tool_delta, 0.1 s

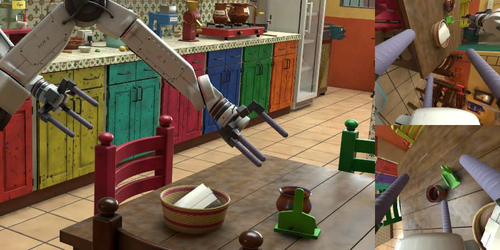R 239 446 1624, 76 58 -30, -36 0 -93, 116. L -288 438 1842, 83 47 -30, 44 -88 -16, 116. Camera 1448, 1 23 97, 100 -5 0

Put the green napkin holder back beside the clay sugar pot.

R501501499500500500501 L499500499500500500500
